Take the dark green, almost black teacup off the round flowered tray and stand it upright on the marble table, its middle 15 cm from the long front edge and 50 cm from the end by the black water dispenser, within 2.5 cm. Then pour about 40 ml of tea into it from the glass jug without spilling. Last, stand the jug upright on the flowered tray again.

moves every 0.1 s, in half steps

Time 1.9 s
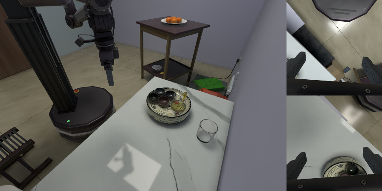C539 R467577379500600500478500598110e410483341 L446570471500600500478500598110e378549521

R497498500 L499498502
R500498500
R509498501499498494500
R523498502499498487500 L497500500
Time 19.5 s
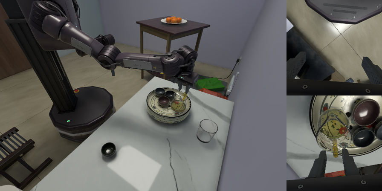C539 R557609399516597520425499566030e462565404 L446622472500600500478500598110e378601521

R541512549
R523516529500498497500
R508510513
hold
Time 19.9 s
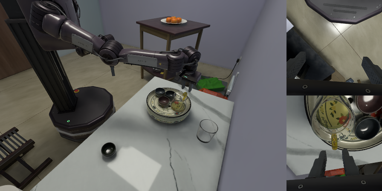C539 R562612404517597520424500565030e465559404 L446622472500600500478500598110e378601521

hold
hold
hold
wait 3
R501512508500502500500
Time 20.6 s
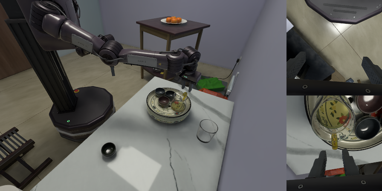C539 R562612405517596520424500565030e465559404 L446622472500600500478500598110e378601521

R505528514500504500500
R505536514
R505538514
R505538511
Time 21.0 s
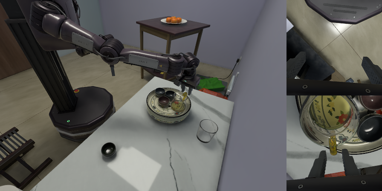C539 R564621408517597520425500566030e466557404 L446622472500600500478500598110e378601521

R504536508
R503528507
R499518504e508482506
R498506503e504492505
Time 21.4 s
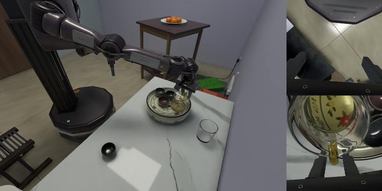C539 R565627408517597520425500566030e468553405 L446622472500600500478500598110e378601521

hold
hold
R494496501500500500470
hold
hold
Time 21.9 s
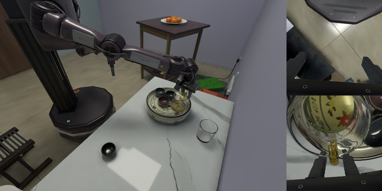C539 R565627409517597520425500566024e468552405 L446622472500600500478500598110e378601521

hold
hold
hold
hold
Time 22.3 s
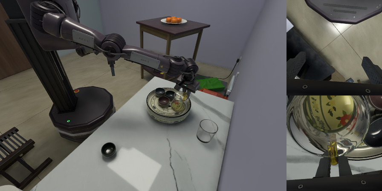C539 R565627408517597520425500566013e468552405 L446622472500600500478500598110e378601521

R493490503
R493484503
R494472501
R494462501
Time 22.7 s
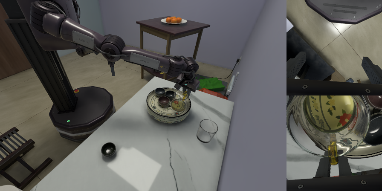C539 R565625409517596520425500566013e467554405 L446622471500600500478500598110e378601521

R494454501
R494452501
R494462501
R496472502
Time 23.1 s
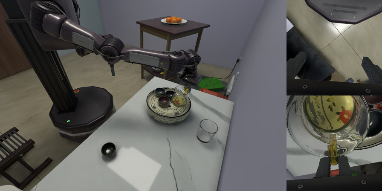C539 R565616408517596520425500566013e467556405 L446622472500600500478500598110e378601521

R496484502
hold
R496494502497500500500
hold
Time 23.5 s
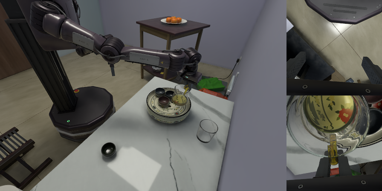C539 R565615409517597520425500566013e467556405 L446622472500600500478500598110e378601521

R496496499
hold
Re501500506
R496494502
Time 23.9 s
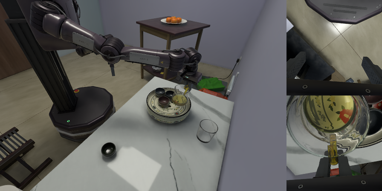C539 R565615408517597519425500566013e467557406 L446622471500600500478500598110e378601521

Re499506512
hold
R493498500499502502500
R491496491499504502500
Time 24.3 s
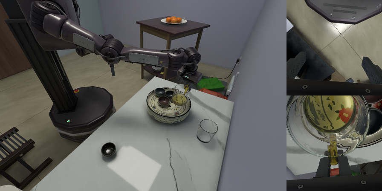C539 R565615408517597519425500566013e466559407 L446622472500600500478500598110e378601521

R487496483500508500500
R483494473500514500500
R475496462500520500500
R469496448498528499500
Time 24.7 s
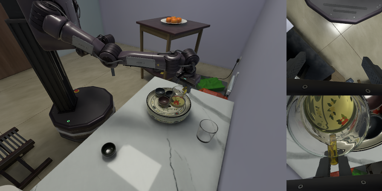C539 R561615402519597518433500574013e462565407 L446622472500600500478500598110e378601521

R460498436499534502500
R455496426499536502500
R451496421499540502500
R447496415499542502500
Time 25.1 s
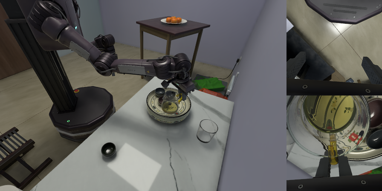C539 R552615386523597512456500590013e455575405 L446622471500600500478500598110e378601521

R444496413499542502500
R443498412498542499500
R440500412498542499500
R438500411500542500500
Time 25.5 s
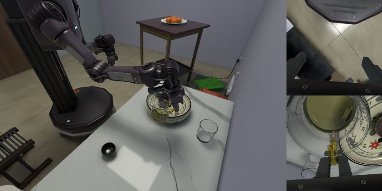C539 R540615367526596503487500599013e446583402 L446622472500600500478500598110e378601521

R438502411498542499500
R434502413497542493500
R430502413498542486500
R427498413495542479500
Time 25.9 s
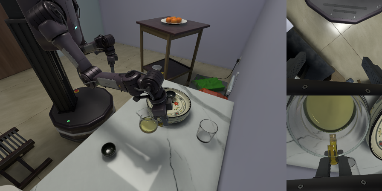C539 R526616347532595493520500598013e436589399 L446622471500600500478500598110e378601521

R424496414491542474500
R421496418488542472500
R418498419485542472500
R416500422483542473500
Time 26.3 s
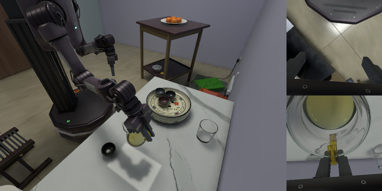C539 R509616328546584473550500587013e422596404 L446622472500600500478500598110e378601521

R416502425481542474500
R419502434479538475500
R423502442478536476500e440512528
R434504455478532479500e449508530
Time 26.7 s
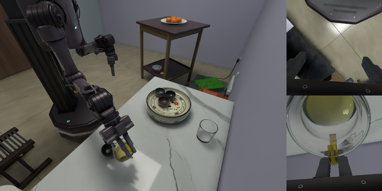C539 R491617313550568446573500568013e407600410 L446622471500600500478500598110e378601521

R445502468477524481500e455506529
R458502480479518485500e464502526
R471502489484512488500
R485504497490506493500
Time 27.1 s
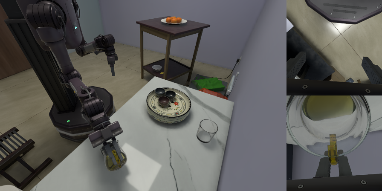C539 R481618307548552430582500557013e399601416 L446622471500600500478500598110e378601521

R493504500495502496500
R497500500498502499500
hold
hold
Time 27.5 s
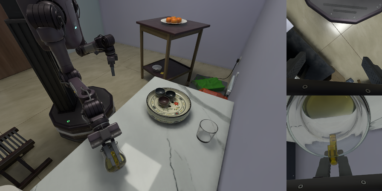C539 R480619307548550428583500555013e399601417 L446622472500600500478500598110e378601521

hold
hold
hold
R500496500
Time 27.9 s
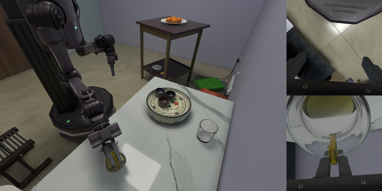C539 R481619307548550428583500555013e399601417 L446622472500600500478500598110e378601521

hold
hold
hold
hold
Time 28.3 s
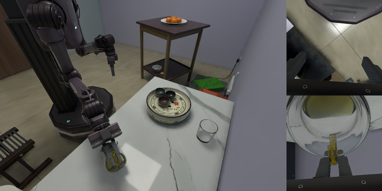C539 R481619307548550428583500555013e399601417 L446622472500600500478500598110e378601521

hold
hold
hold
hold
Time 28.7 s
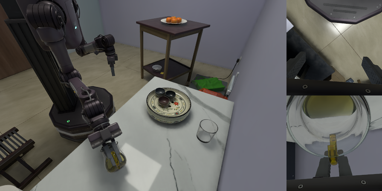C539 R481619307548550428583500555013e399601417 L446622472500600500478500598110e378601521

E506500
E528500
E560500
E593500
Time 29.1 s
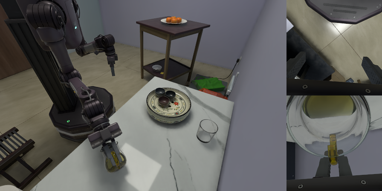C539 R481619307548550428583500555013e399601417 L446622472500600500478500598110e378601521

E616500
E625500
E617500
E594500
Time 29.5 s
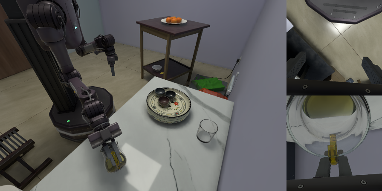C539 R481619307548550428583500555013e399601417 L446622472500600500478500598110e378601521

E559500
hold
hold
hold
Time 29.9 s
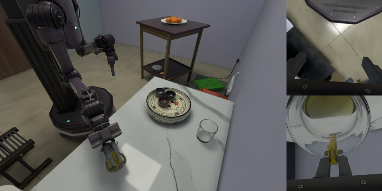C539 R481619307548550428583500555013e399601417 L446622472500600500478500598110e378601521

hold
hold
hold
hold
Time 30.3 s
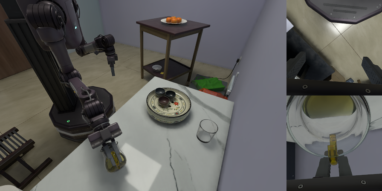C539 R481619307548550428583500555013e399601417 L446622472500600500478500598110e378601521

Re482500484
Re461500467
Re454498457
Re456494457
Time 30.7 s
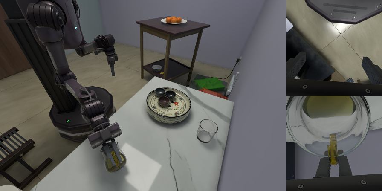C539 R481619307548550428583500555013e392601411 L446622472500600500478500598110e378601521

R498496502498500498500e461492461
R496496502493500495500e465492476
R495494507489500491500
R493492511482498488500
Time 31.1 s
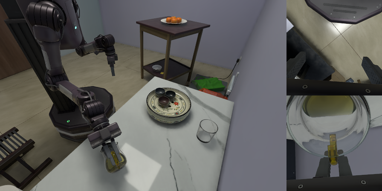C539 R480619307550545426583500555013e385599407 L446622471500600500478500598110e378601521

R491494511478500487500 L498500500
R490496513478500485500
R490496513478500485500e480496517
R490494513480500488500
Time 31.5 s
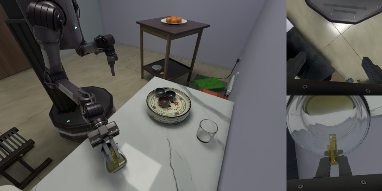C539 R479618310554526420583500556013e380599411 L446622471500600500478500598110e378601521

R490492513485500490500
R491490511487500490500
R493488509487500492500
R493490507489500493500
